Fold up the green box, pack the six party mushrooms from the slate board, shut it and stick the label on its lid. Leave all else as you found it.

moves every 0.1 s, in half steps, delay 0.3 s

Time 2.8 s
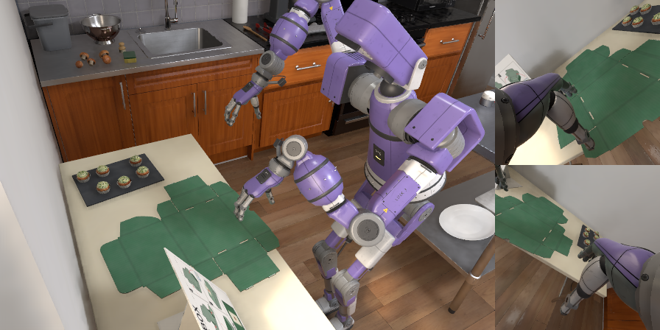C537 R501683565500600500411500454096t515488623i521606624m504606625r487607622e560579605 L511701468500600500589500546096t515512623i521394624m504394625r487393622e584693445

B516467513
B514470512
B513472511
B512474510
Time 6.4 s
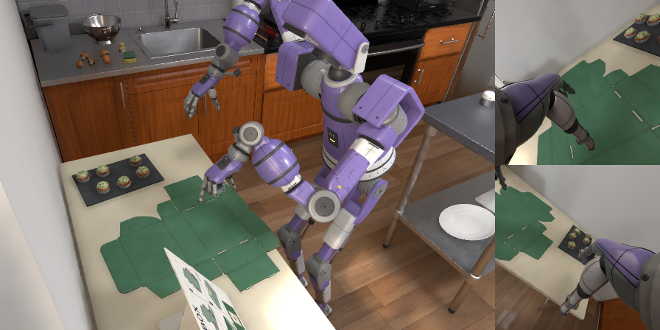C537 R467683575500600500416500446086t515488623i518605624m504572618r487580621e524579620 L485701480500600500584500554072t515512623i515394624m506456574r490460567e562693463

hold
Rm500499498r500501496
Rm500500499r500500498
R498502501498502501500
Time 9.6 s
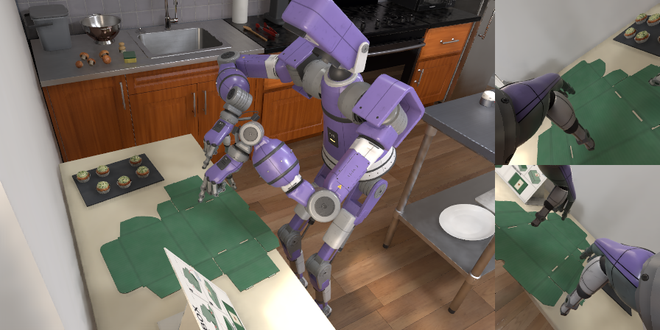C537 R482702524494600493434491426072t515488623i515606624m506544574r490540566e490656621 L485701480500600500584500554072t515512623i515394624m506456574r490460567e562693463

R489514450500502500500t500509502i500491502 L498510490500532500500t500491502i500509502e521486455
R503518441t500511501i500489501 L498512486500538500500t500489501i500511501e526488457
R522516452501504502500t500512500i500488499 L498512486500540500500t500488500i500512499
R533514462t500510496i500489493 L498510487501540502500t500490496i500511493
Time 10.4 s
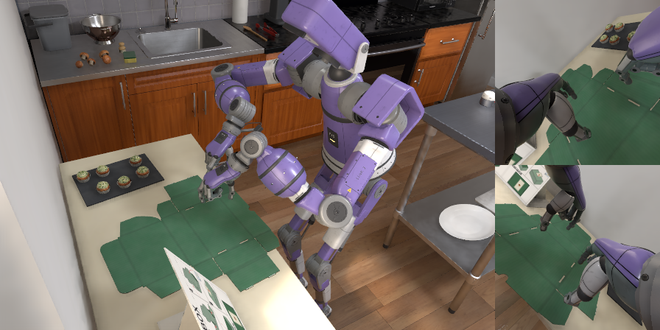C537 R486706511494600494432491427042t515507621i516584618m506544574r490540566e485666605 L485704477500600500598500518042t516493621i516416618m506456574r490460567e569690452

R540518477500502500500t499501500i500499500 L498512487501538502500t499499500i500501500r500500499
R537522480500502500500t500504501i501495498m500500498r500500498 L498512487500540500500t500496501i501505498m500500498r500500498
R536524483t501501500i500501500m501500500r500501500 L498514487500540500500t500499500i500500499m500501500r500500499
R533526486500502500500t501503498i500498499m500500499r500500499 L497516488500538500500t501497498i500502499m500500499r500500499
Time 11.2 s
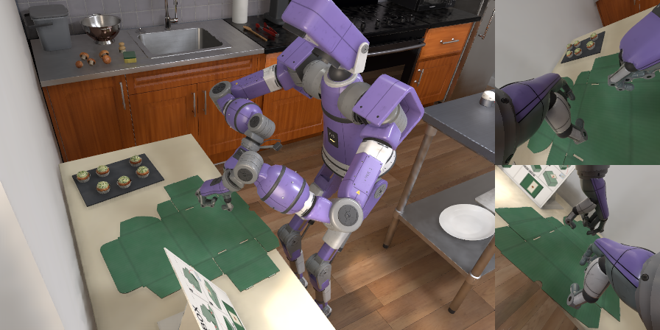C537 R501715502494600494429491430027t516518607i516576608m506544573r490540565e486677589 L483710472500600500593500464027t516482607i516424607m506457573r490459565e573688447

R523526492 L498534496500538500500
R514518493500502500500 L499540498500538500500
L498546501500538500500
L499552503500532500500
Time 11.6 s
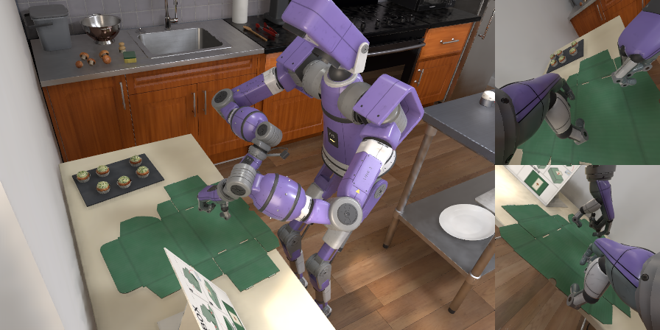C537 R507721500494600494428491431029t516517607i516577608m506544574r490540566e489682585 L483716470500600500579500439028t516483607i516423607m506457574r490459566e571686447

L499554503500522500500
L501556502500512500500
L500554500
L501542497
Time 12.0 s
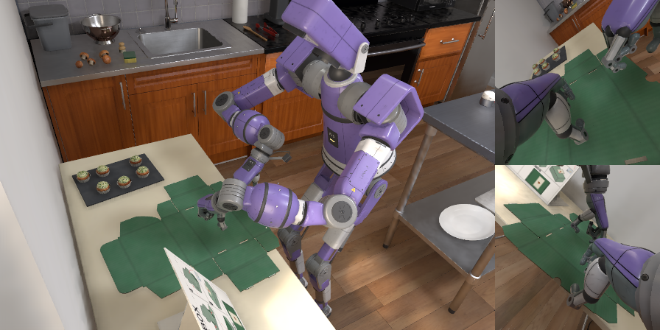C537 R507722499493600494428491432029t516517607i516577608m506544574r490540566e489683584 L483726471500600500564500423028t516483607i516423607m506457574r490459566e568687449

L502532499
L500518500
hold
hold
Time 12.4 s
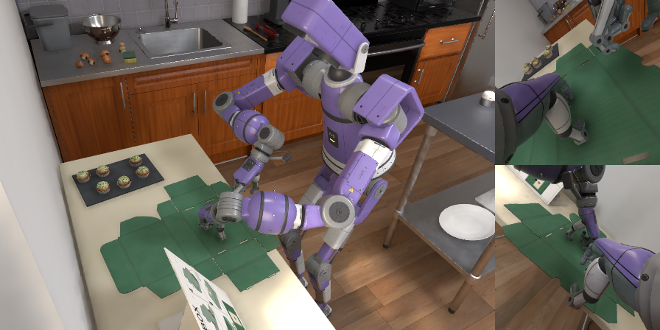C537 R507722499493600494428491432029t516517607i516577608m506544574r490540566e489683584 L483733470499600500562500422028t517483606i516423607m506457574r490459566e568689451

Lt499501501
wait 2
R496500497 Li499500501
R495500498
Li499500502
Lt498501501
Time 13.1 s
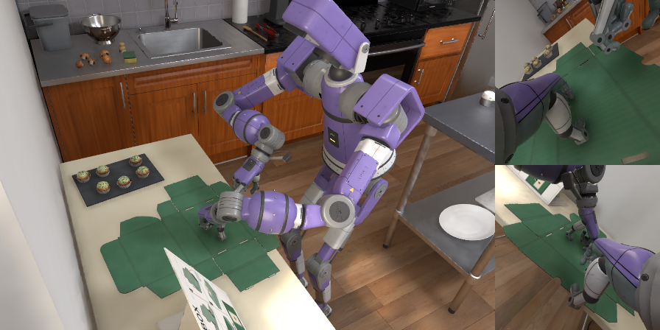C537 R508722500493600494428491432029t516517607i516577608m506544574r490540566e489683584 L483733470499600499562500422028t517483607i516423607m506457574r490459566e568689451

hold
Lt498501500
R497510499 L502520499
R499530498e504504503 L502524499
R499546498 L502526499
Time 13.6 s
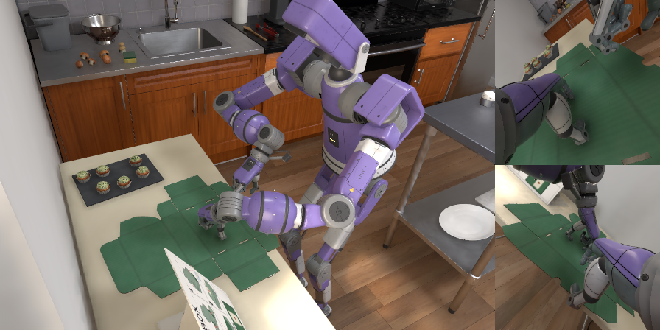C537 R507722500493600494428491432029t516517607i516577608m506544574r490540566e489683585 L483733471499600500562500422029t517484607i516423607m506457574r490459566e568689451

R496550497 L502528499i500498501
R496544497 L502530499
R496530497 Lt498501500
R493518494 Li499498502
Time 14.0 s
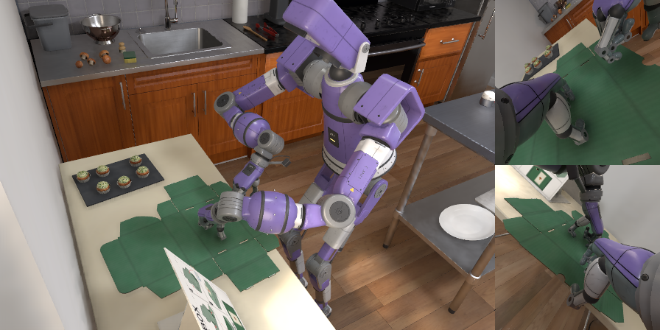C537 R507729499493600494428491432029t516517607i516577608m506544574r490540566e491685586 L483733471499600499562500422028t516484607i516423607m506457574r490459566e568689451

R488510493
R485506492
R485502492
Lt497501501
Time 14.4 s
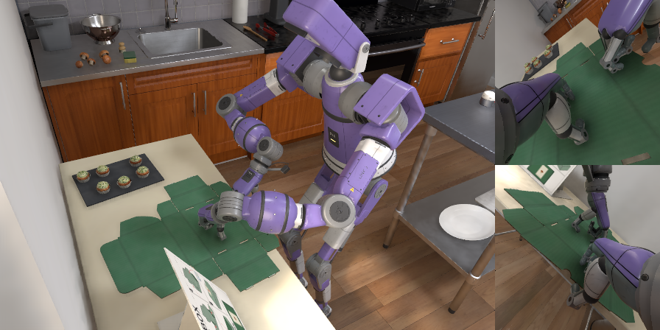C537 R507734499493600494428491432029t516517607i516577607m506544574r490540566e492686586 L483733471499600499562500422028t516483607i516423607m506457574r490459566e568689451

R492498497i500501500
R495496498494500505500
R495494498484500517500e505506511
R497490499476500525500 Li499497502
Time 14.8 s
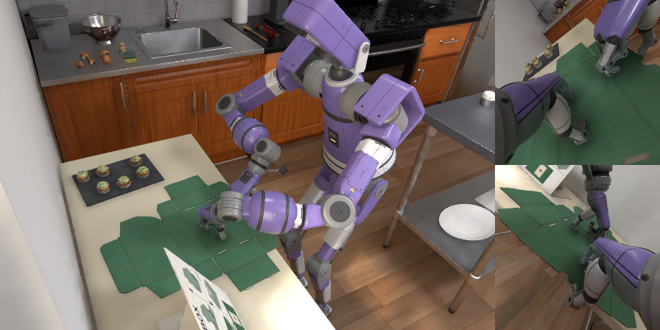C537 R505734498493600494428491431029t516516607i516577607m506544574r490540566e492686586 L483733471499600499562500422028t516483607i516423607m506457574r490459566e568689451

R498484501473500528500
R498480501473500528500
R497476499473500528500t499502499
R495472498476500525500e508506512
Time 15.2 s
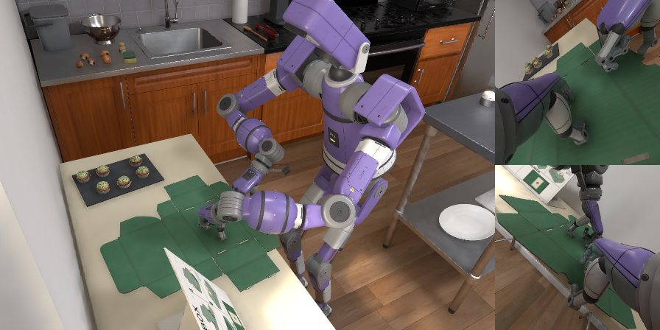C537 R505731498479596480431471434030t517515607i516577607m506544574r490540566e493688589 L483733471499600499563500422028t516483607i516423607m506457574r490459566e568689451

R491468495481500520500e503500505 Lt497502501i499497503
R487468491485500516500e498496501
R481468487489500510500t499503498
R474468482494500505500
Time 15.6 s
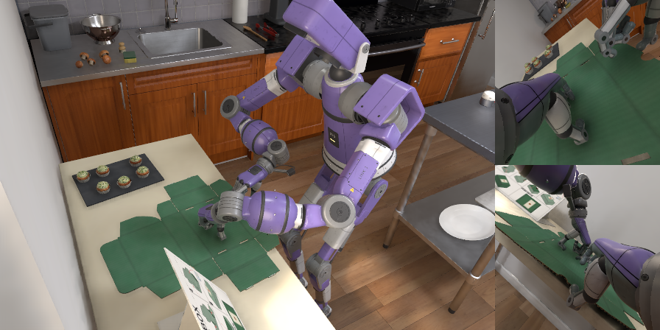C537 R504725497463586465438449441031t516515608i516577607m506544574r490540566e496690592 L483733471499600499563500422028t516483607i516423607m506457574r490459566e568689451

R464466475t499504498 Li499496502
R449472476 Lt497501500
R430484482e476468505
R416496491e475462516
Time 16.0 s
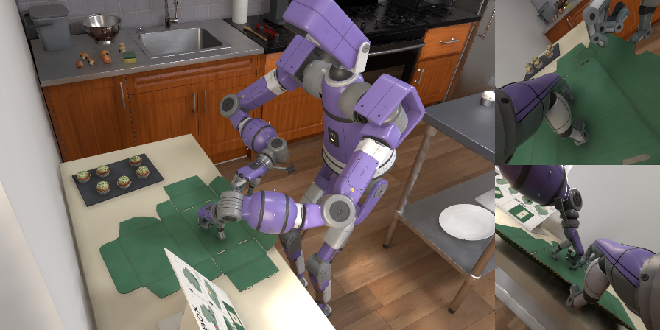C537 R501718495459582461441443443029t516517607i516577607m506544574r490540566e494688592 L482733471498600499563501422029t516484607i516423608m506457574r490459566e568689451

R411502498503500496500t499501499e477458522 Lt498502501
R412514502507502492500
R418528499511500490500t498500500
R431538495512500488500t498499500
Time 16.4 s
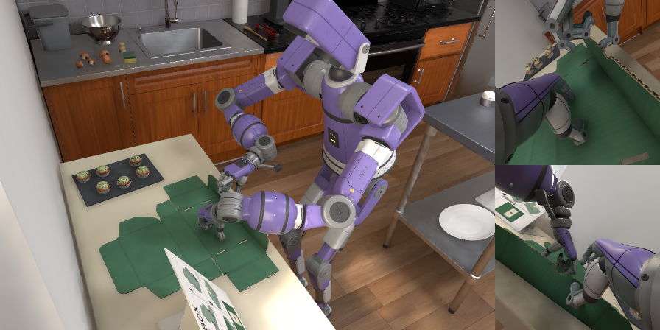C537 R487716493459583461440444443027t517518606i516577607m506544574r490540566e489681594 L482733471498600500563501422029t515483607i516423607m506457574r490459566e568689451

R447542492512500488500 Li499496503
R467534491510500489500 Lt499502501
R475528494t497499500
R485514501t497498500
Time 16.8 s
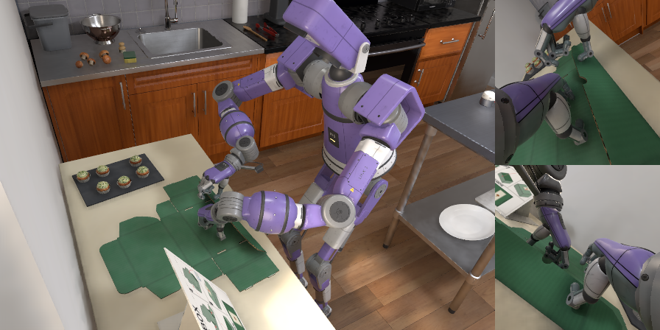C537 R475721492466588467436452439028t517518606i516577607m506544574r490540566e487677595 L482733471498600499563501422029t515483607i516422607m506457574r490459566e568689451

R500494509t497497501e496490506 Lt501502500
R514478520504502498500 Li499497502
R529468528509500491500t497497500 Lt501502500
R531464532515498484500t499498500
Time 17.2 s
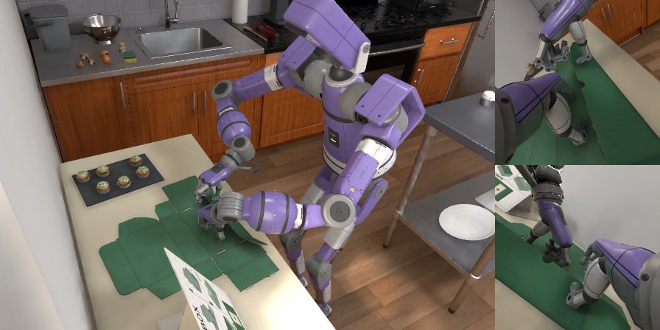C537 R475722493468590470435456438028t516518606i516577607m506544574r490540566e486676595 L482733471498600500562501422029t514483607i516422608m506457574r490459566e568689451

R521456534517494481500 Lt502502501
R508464527516494483500
R502480514t501500500
R502496504505498496500t502501500 Lt502502501
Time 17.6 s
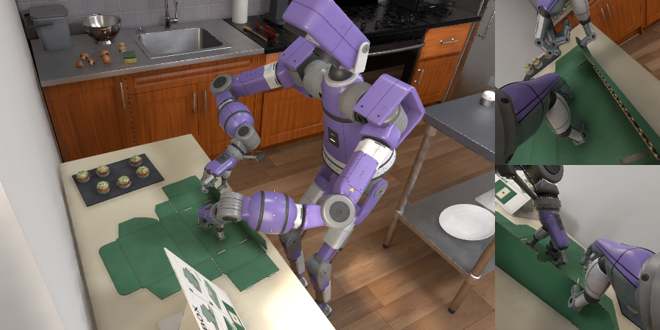C537 R481714499476594477432466434031t514515607i516577607m506544574r490540566e485670599 L482733471498600500562501422029t515483606i516422607m506457574r490459566e568689451

Lt503502501i499498503
hold
R496502497
Lt503502500
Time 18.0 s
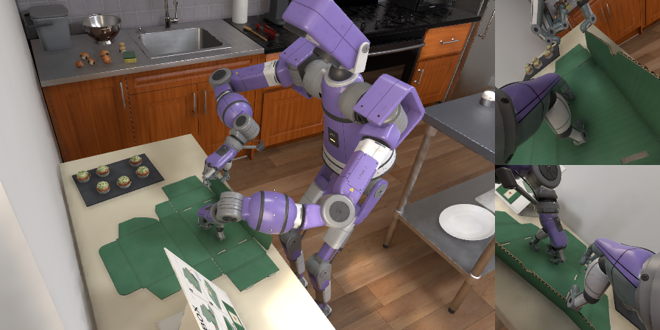C537 R482711502480596481432472432030t516516607i516577607m506544574r490540566e484667600 L482733471498600500562501422029t515483607i516422607m506457574r490459566e568689451

Lt504502500
hold
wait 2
R467500505510488493500
R437496512518476487500 Li499498502
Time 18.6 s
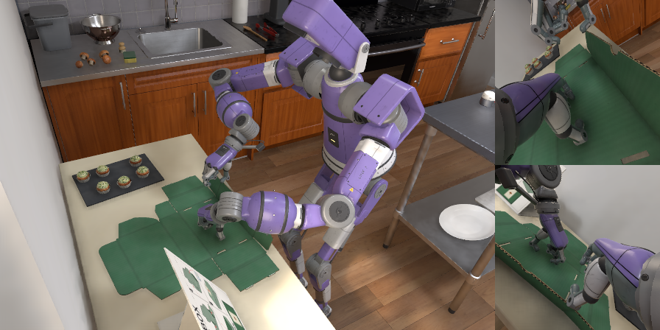C537 R482711502480596481432472432030t516516607i516577607m506544574r490540566e484667600 L482733471498600500562501421029t515483607i516422608m506457574r490459566e568689451

R418492514519470484500
R421494511517468485500e489442514
R424502503514468487500
R425508496509466491500
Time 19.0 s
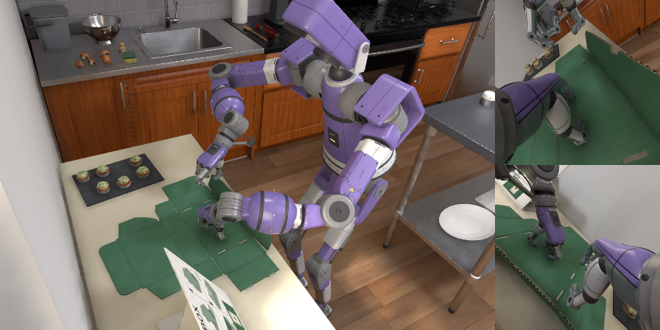C537 R472711504489599488441484421030t516516607i516577607m506544574r490540566e482659604 L482733471498600500562501421029t515483607i516422608m506457574r490459566e568689451

R431520491505464496500
R433526485499462498500 Lt505503501
R436530482496460500500
R433532481496460502500
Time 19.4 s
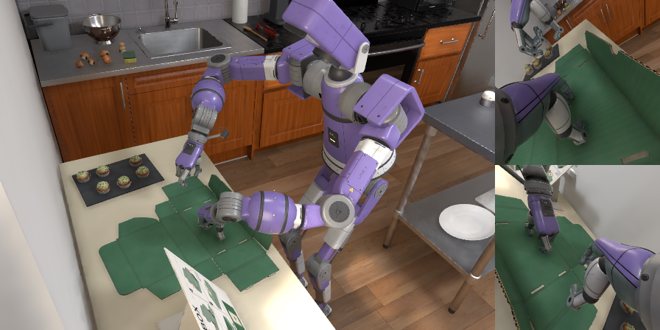C537 R458712504497600494461493408030t516516607i516577607m506544574r490540566e480652602 L482733471498600500562501421029t515483607i516422607m506457574r490459566e568689451

R433534481496460502500
R435534480496460502500 Li499498502
R438538481496462502500
R447540481496468502500
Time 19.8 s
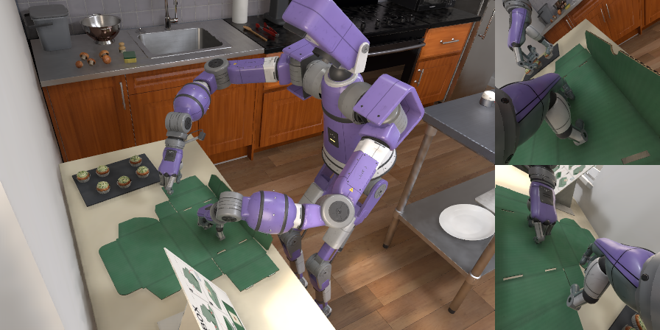C537 R445718500499600491487491401030t516516607i516577607m506544574r490540566e479656592 L482733471498600499562501421029t515484607i516423607m506457574r490459566e568689451

R465552481501480502500
R481560483505490502500
R490550489
R495532494
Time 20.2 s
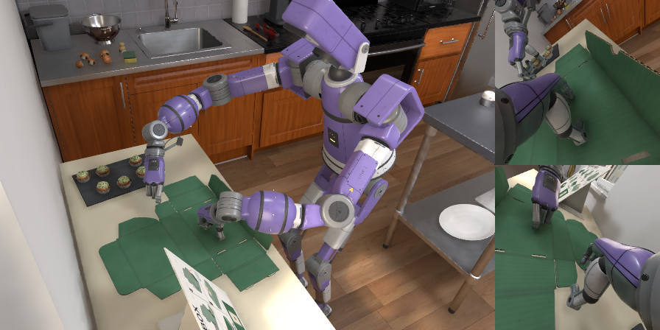C537 R435726496502599489510489401030t516516607i516577607m506544574r490540566e480664574 L482733471498600499562500421029t516484607i516423607m506457574r490459566e568689451

R499516494 Lt504502501
R504508489
R506506488
R504506489 Li498498502
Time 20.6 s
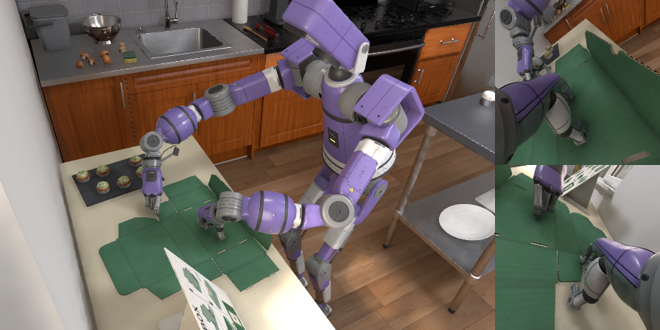C537 R435733495501600491511491401030t516516607i516577607m506544574r490540566e482667567 L482733471498600499562500421029t515484607i516423607m506457574r490459566e568689451

R501504493
R502500495497500499500t501501499
R501498497483500497500 Lt504502501
R501494497470500497500
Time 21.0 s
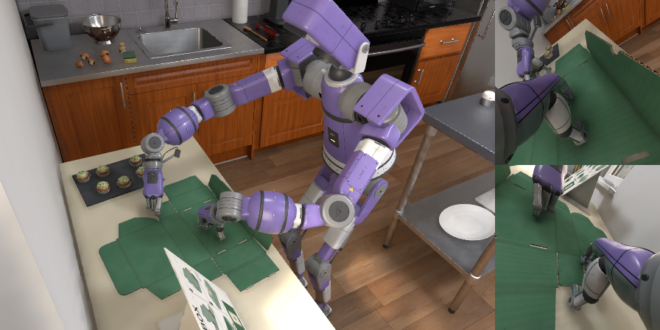C537 R435733493501600492511492401030t515516607i516577607m506544574r490540566e482667566 L482733471498600499562500421029t515484607i516422607m506457574r490459566e568689451

R501488497463500496500t502502499 Lt503502501
R501482497460500495500
R501478497460500495500e508522523
R502474495462500494500e509520518
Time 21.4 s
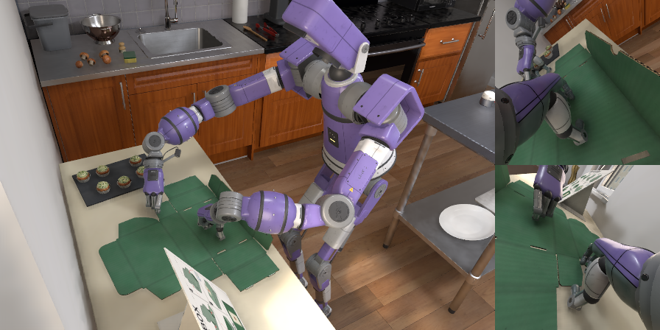C537 R435732493502597475511475404030t515516607i516577607m506544574r490540566e483671572 L482733471499600499562500421029t515484607i516423607m506457574r490459566e568689451

R505470491467500496500t503502499e508518516
R507472488474500497500e507516514 Li499499503
R511470481481500498500e504508514
R515472475488500497500t502502499e502506513
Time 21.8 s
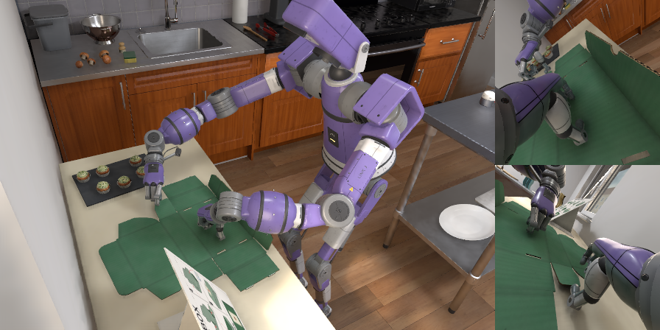C537 R436726493505587451510451413030t515516607i516577607m506544574r490540566e485675577 L482733471498600499562500421029t515484607i516423607m506457574r490459566e568689451

R523472465
R529474453 Lt502501501
R535482443t502499500 Li498498502
R540496439t502497501
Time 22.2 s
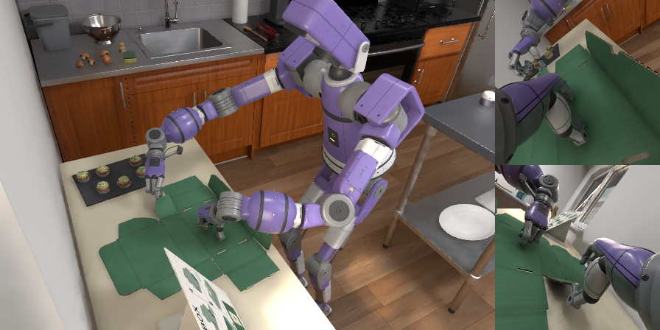C537 R438718490506583444509444418027t516519606i516577607m506544574r490540566e485676580 L482733471498600500562501422029t515484607i516423608m506457574r490459566e568689452

R542512434502500499500t501495502
R538520435506500499500t500495501 Lt502501501i499498502
R534522442512500501500t499497501
R528532451515500504500e498490463
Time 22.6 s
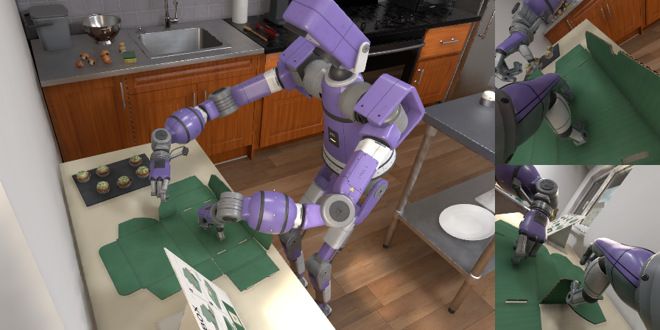C537 R446716479506583445509444417028t518518606i516577607m506544574r490540566e485676578 L482733471498600500562501422029t515484607i516423608m506457574r490459566e568689451

R523544460517500503500t499499500e499490461 Li499498502
R516548468519500502500t499500500 Lt501501501
R508540480516500501500
R503524488512500501500t499501499
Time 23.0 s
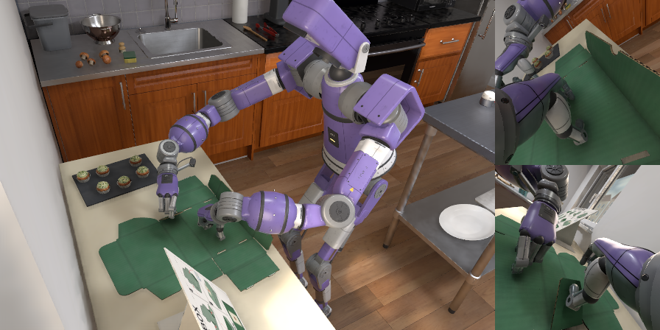C537 R452722469505588453510453412031t517515607i516577607m506544574r490540566e485675570 L482733470498600500562501422029t515483607i516422608m506457574r490459566e568689451

R500514496507502501500 Li499499502
R497504499
R491480509496500500500t500501500
R483458521488498499500
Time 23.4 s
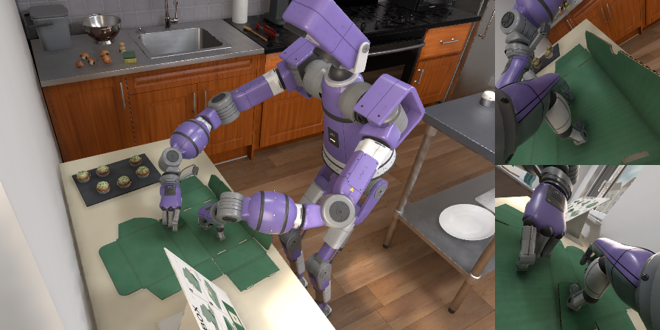C537 R454728466504592461510461409030t516516607i516577607m506544574r490540566e486674565 L482733470498600500562501422029t515483607i516422607m506457574r490459566e568689451

R471450538486500498500
R464458550486500498500
R458472560490500498500 Lt500502501
R459486557e494492534
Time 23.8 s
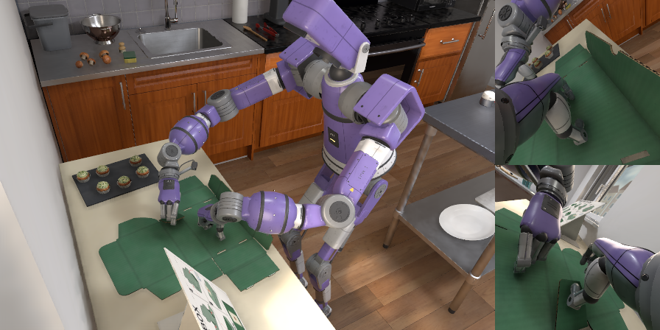C537 R451720470504590456510455411029t516517607i516577607m506544574r490540566e484673571 L482733470498600500562501422029t515483607i516422607m506457574r490459566e568689451

R471494536 Li499500502
R486500513
hold
hold
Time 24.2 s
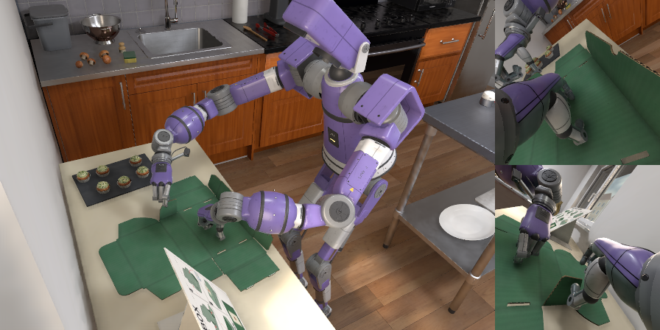C537 R444716481505587452510451413029t516517607i516577607m506544574r490540566e483672579 L482733471498600500562501422029t515484607i516423608m506457574r490459566e568689451

hold
Lt500501501
R498504496
hold
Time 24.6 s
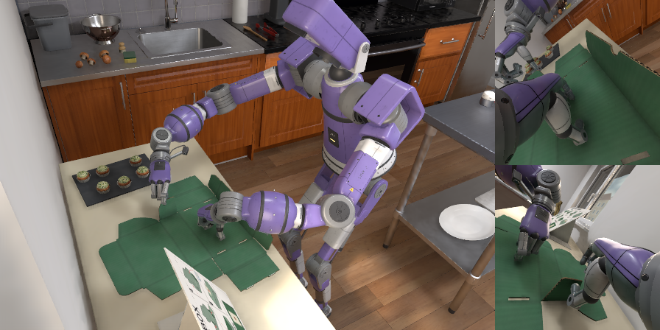C537 R444716482505587452510451413029t516517607i516577607m506544574r490540566e483672579 L482733471498600500562501422029t515484607i516423608m506457574r490459566e568689451

hold
R497504499
hold
hold
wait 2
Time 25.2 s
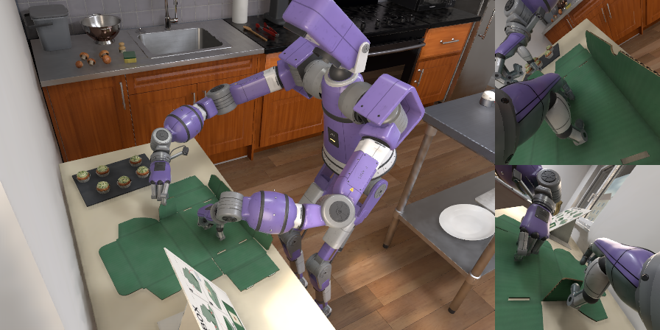C537 R444716481505587452510452413029t516517607i516577607m506544574r490540566e483672579 L482733471498600500562501422029t515483607i516422607m506457574r490459566e568689451

Li499499501
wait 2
R498482534504500500500t500494505i499505506 L504530500
R500460571507500501500t500490512i499510514 Li499500502
R512454587507500501500t499488515i499509516
R531466580t499492512
R558480570t500496506i500502504e515474601
R575490560i500502501e521474596
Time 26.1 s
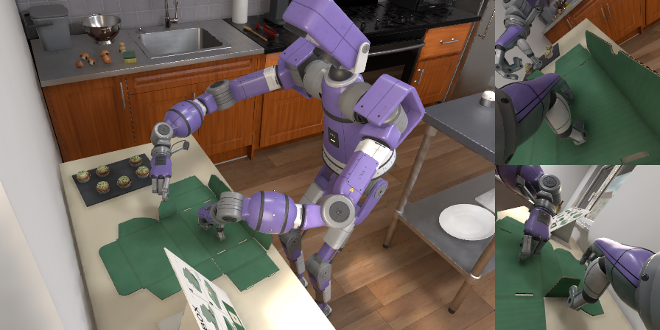C537 R444711490504589454510454412040t516510616i515586618m506544574r490540566e482668592 L482733470499600499562500422029t515483607i516422607m506457574r490459566e568689451

R585496557t502500500e528476591 Li499500502
R586496556498498496500t502499500e534478586
R588494556t499499500e539474581 Lt499501501
R587498554496500497500e540472574
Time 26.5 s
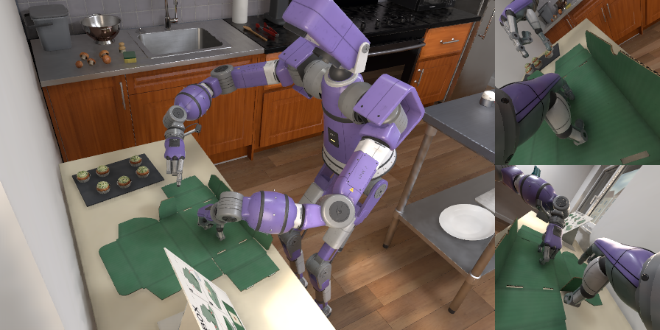C537 R457706505504589456510455411048t515504625i515590625m506544574r490540566e487663612 L482733471499600499562501422029t515483607i516422607m506457574r490459566e568689451

R580508548495500498500
R565526538492498497500
R532556516485498496500
R502582495479498497500
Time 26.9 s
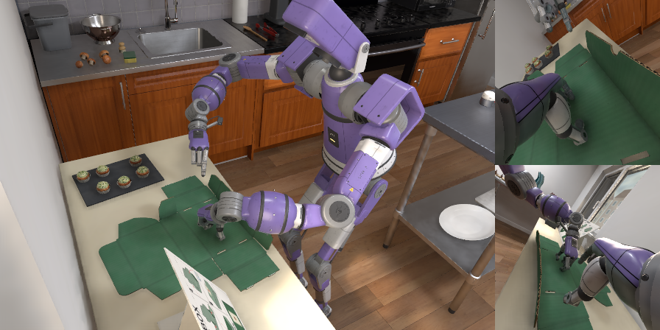C537 R476705516504589454510453412050t515503624i515591625m506544574r490540566e495657628 L482733471498600500562501422029t515483607i516422607m506457574r490459566e568689451

R472568473484500499500
R457534461493500499500
R452510445500496500500
R457504436500492500500
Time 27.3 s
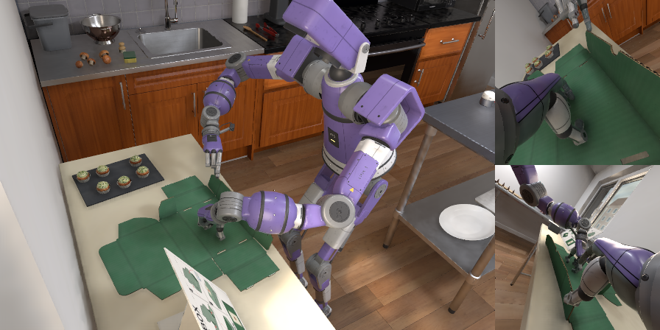C537 R481717518506583444509444418050t515503624i515591625m506544574r490540566e499668628 L482733471498600500562501422029t515483607i516422607m506457574r490459566e568689451

R474500426500490500500
R495502425500492500500
R519502427501492502500
R537502438501492502500t499502500 Li499501502
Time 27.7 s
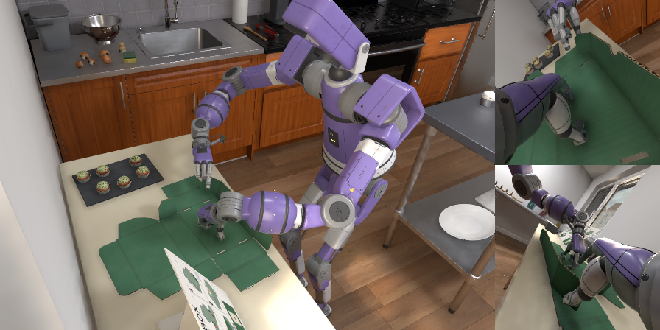C537 R473719507509582443512442419050t516502624i515591625m506544574r490540566e494675615 L482733471498600500562501422029t515483607i516422607m506457574r490459566e568689451

R553502453500490500500
R561502469500490500500
R559502485t501502500 Lt499501502
R550500498
